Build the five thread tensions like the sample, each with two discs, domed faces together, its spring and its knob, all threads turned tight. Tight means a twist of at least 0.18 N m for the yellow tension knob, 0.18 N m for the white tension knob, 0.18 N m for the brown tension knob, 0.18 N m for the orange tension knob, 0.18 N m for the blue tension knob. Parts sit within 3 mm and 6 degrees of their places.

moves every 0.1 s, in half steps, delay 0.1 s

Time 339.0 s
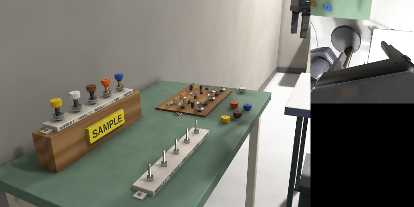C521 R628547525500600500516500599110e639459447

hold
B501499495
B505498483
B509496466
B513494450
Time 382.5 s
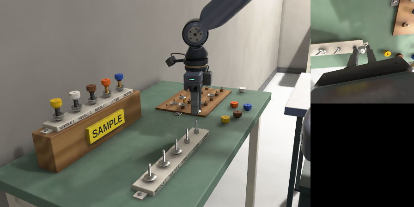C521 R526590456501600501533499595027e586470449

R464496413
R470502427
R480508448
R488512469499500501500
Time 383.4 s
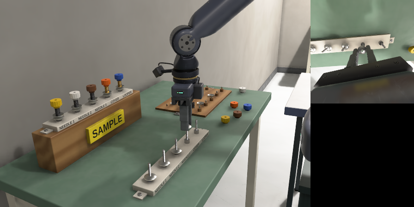C521 R518591435500600500532500595027e579474438

R503498503
R504498504
R504498504
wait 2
R501504501
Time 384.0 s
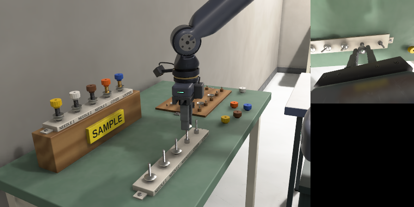C521 R518591436500600500532500595027e579474439

R503512500
R503514500
R501512501
R501506501
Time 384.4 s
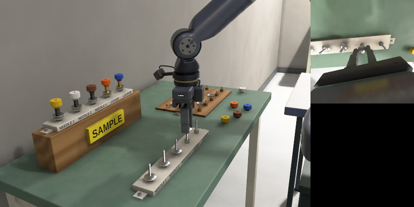C521 R518594436500600500532500595027e578475439

hold
hold
R503524500
R501548501
R501542501
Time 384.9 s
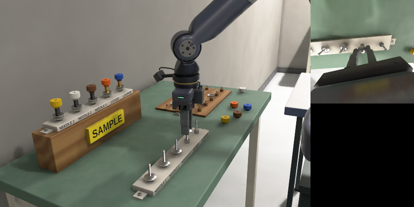C521 R518596436500600500532500595027e577476439

R501518501
R503504500
hold
hold
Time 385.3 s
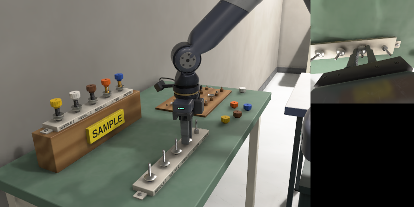C521 R518602436500600500532500595027e573479438

R503502500500500500510
R503502500500500500509
hold
R501498501
hold
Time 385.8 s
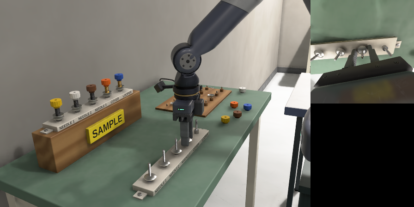C521 R518602436500600500532500595036e573479438

hold
R501480501
R503460503
R504438507500506500500
R503426517500514500500
R504424542500516500500
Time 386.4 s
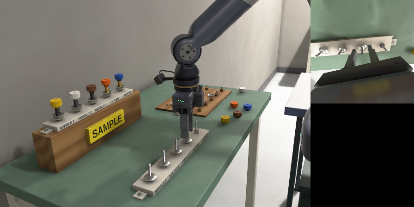C521 R518595436500600500534500594036e578476439

R504436568500516500500
R506464589500516500500
R508492599500516500500
R507508603500516500500
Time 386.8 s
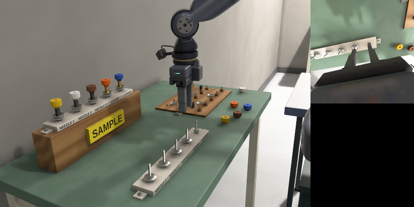C521 R519582449500600500545500589036e585470445

R508514604500516500500
R508516604500516500500
R508516604500516500500
R507516603501516501500
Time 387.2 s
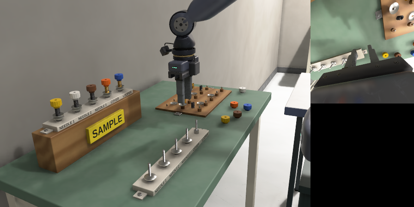C521 R520585471500600499556500583036e583473455

R507516603503516500500
R508516604503516500500
R507514603500516500500
R508514602500516500500
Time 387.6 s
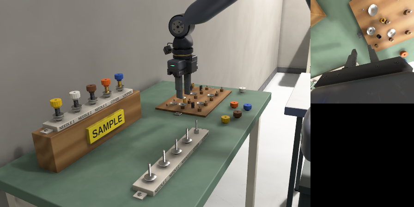C521 R521588494500600500565500576036e581477466

R508516602500516500500
R508516602501516501500
R507516600501516501500
R506518589503516500500
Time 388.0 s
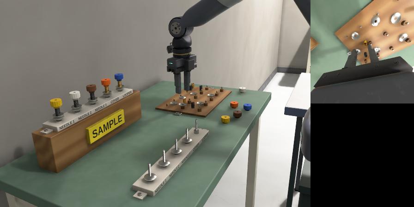C521 R522592516500600499574500567036e579484478

R506520575501516499500
R504518554500512500500
R504516531500508500500
R502510513
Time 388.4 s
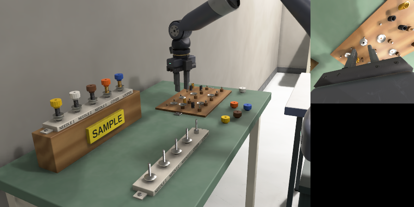C521 R523596533501600499581500559036e578492487

hold
R503498500501500501500
hold
R501498499
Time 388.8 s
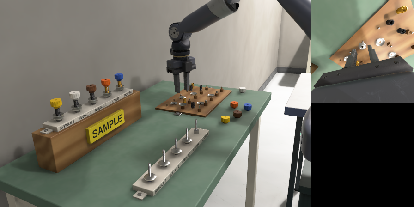C521 R523598534500600500582500557036e578493489

hold
hold
hold
R501498496
hold
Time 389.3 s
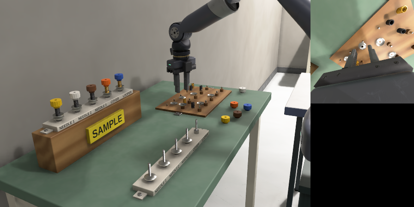C521 R523598534500600500582500557036e578493488

hold
hold
R503522500
R504544501
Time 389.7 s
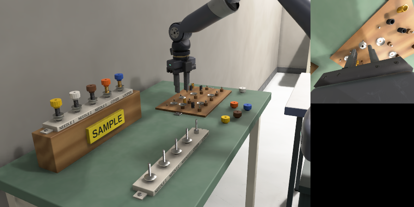C521 R523598534500600500582500557036e578493488

R503540503
R501518501
R501506499
R501502499500500500482
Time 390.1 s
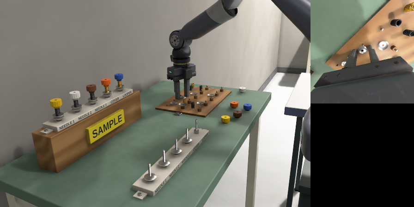C521 R523605534500600500582500557035e576497490

hold
hold
hold
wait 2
R503494500
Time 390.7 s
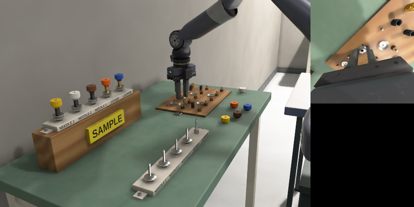C521 R523605534500600500582500557027e576497490

R503482494
R502464474
R504454449
R504458424
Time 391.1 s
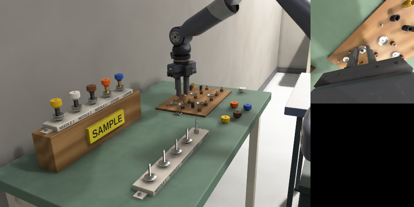C521 R523600531500600500582500557027e577494488

R505472405
R505482397
R505486397
R505486397
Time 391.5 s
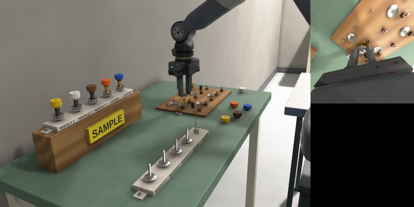C521 R524594510500600500582500557027e579483477

R506488398
R506488395
R506488398
R506488398
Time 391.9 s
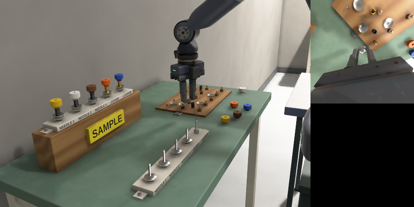C521 R525592488500600500582499557027e582476465

R506488395
R505486397
R505488399
R506494406
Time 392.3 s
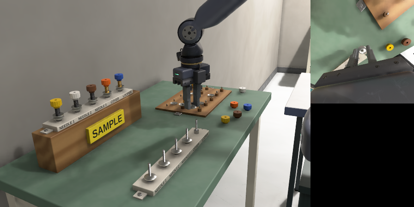C521 R525589466500600500582499557027e584472454

R505498422
R503506445
R502510466
R503508486
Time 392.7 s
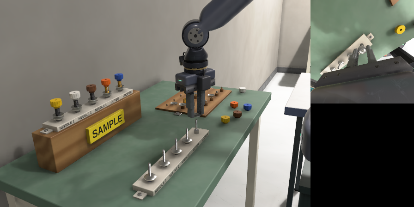C521 R526590451501600500582499557027e585470446

R503502497499500501500
hold
R501498501
hold
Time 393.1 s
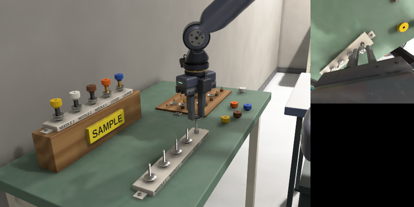C521 R526591450500600500582500557027e585471445

hold
hold
R503498503
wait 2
R501500501
hold
R501502501
R503508500
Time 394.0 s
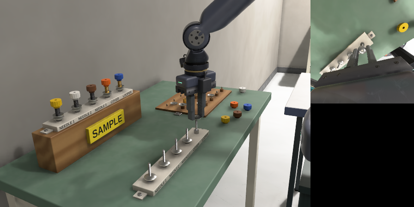C521 R526591450500600500582500557027e585471445

R503514500
R503514500
R501508501
hold
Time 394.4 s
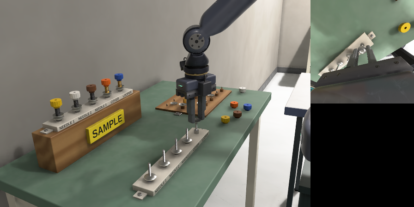C521 R526593450500600500582500557027e583472445

R501500501
hold
hold
R501524501
R501546501
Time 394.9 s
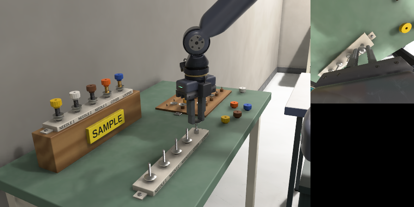C521 R526594450500600500582500557027e583472445

R501540501
R503516500
R503504500
R503500500500500500510
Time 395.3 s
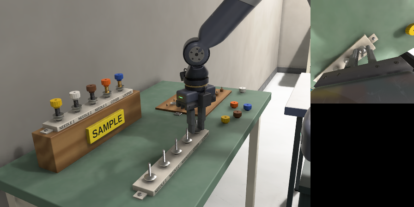C521 R526601450500600500582500557027e578475446

R501500501500500500508
hold
hold
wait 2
R501480499
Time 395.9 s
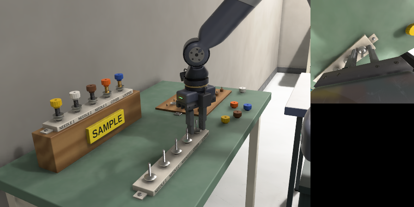C521 R526602450500600500582500557035e578475446

R502464504
R498464534500498500500
R496474568500496500500
R494484591500496500500
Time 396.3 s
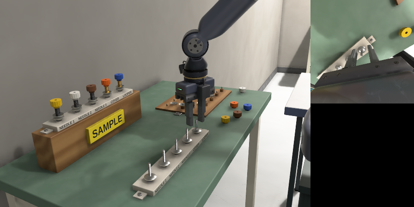C521 R526596455500600500581500558035e581473447

R492492601500496500500
R490498606500496500500
R491500608
R491500608501496501500
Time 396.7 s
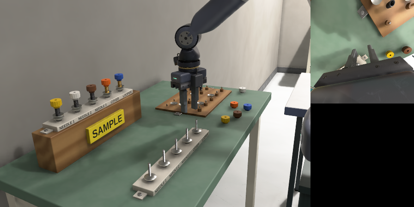C521 R523594476500600499580500560035e581475457

R492502603
R492504595501496499500
R493508582501496499500
R496512557
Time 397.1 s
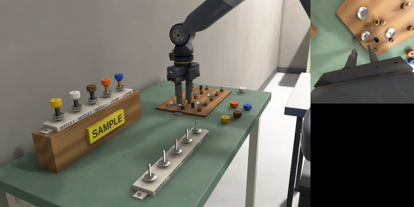C521 R521595497501600499578500563035e579480468

R499514535501498501500
R500508514
hold
hold
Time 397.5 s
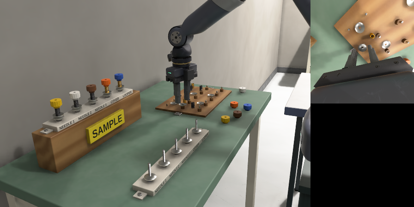C521 R521598504500600500577500564035e577484473

hold
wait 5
R503502500
R504506501
R504512501
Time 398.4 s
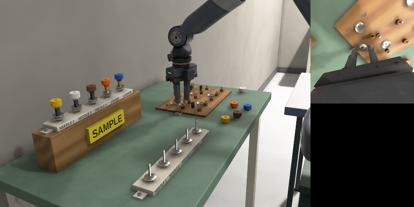C521 R521598504500600500577500564035e577484473

R503516500
R503516500
R503512500
R501506501
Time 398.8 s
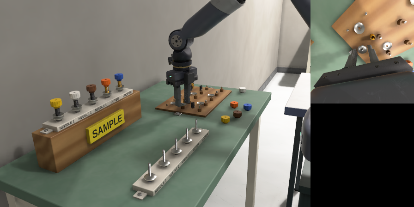C521 R521601504500600500577500564035e576485474

hold
hold
R501498499500500500483
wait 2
R503498500
hold
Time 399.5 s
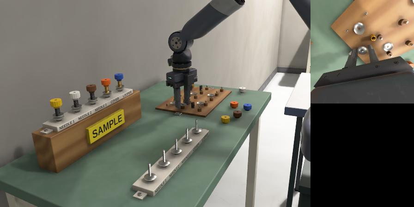C521 R521602504500600500577500564035e575486474

hold
hold
hold
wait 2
R503484500
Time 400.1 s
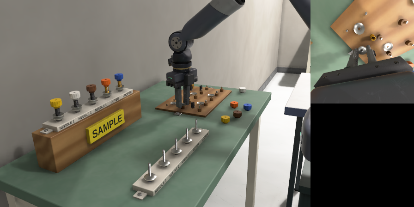C521 R521602504500600500577500564027e575486474

R500468494
R494464466
R486468434
R480476411
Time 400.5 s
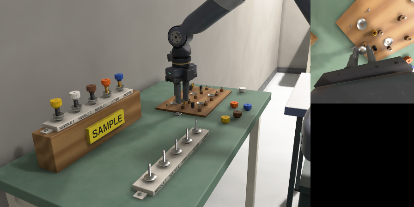C521 R520596500500600500577500564027e577483471

R476484400
R475492393
R475492393
R475492396
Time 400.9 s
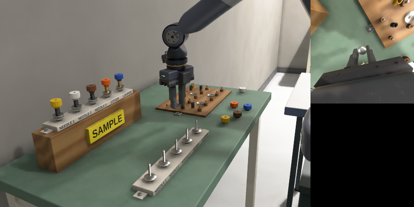C521 R514593478500600501577499564027e576480460

R475492393
R475492396
R476492397
R476492397
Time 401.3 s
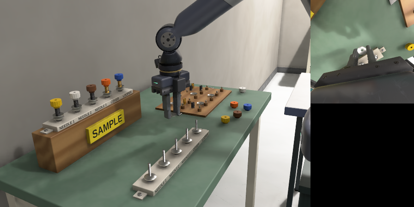C521 R508592455500600501577499564027e574479449

R476492394
R475492396
R475492396
R475492396
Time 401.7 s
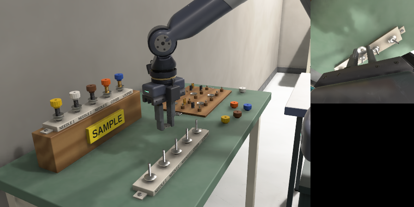C521 R503591432501600501577499564027e571481438

R476492394
R475492396
R475494399
R478498404
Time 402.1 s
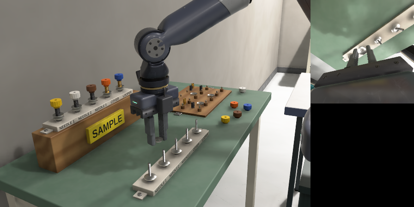C521 R497589410501600501577499564027e568485427

R483502417
R487506441
R492510465
R497508486
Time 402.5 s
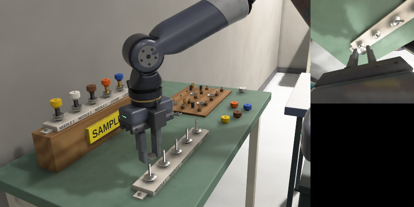C521 R493590394501600501577499564027e565492418

R500502497499500501500
hold
hold
hold
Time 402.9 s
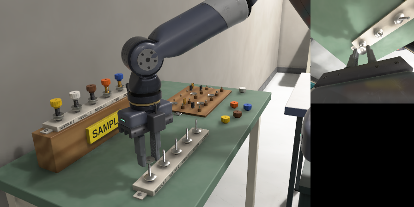C521 R493591393500600500577500564027e564493417

hold
R503498503
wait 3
R501500501
R501504501
R503508503
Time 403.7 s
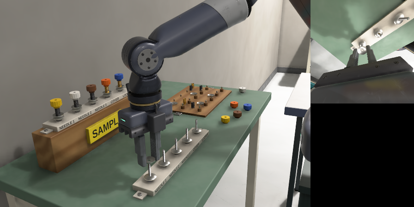C521 R493592393500600500577500564027e564493418

R503510503
R501506501
hold
hold
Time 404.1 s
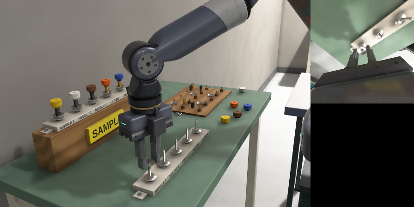C521 R493593393500600500577500564027e563494417

hold
R501522501
R501544501
R503538500
R503516500
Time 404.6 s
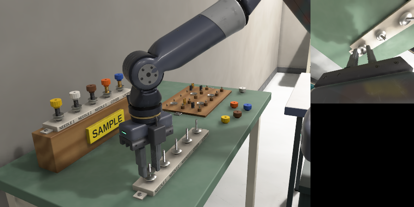C521 R493599393500600500577500564027e562496417

hold
R501500501500500500510
R501498501500500500508
hold
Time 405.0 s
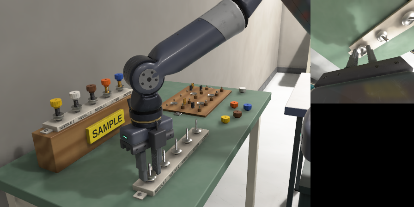C521 R493601393500600500577500564033e561497417

R501498501
hold
hold
R503480500
R503460503
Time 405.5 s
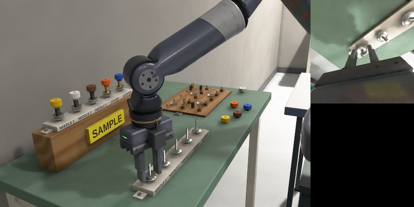C521 R493601393500600500577500564035e561497417

R507438513
R512430528
R522438555
R533460581
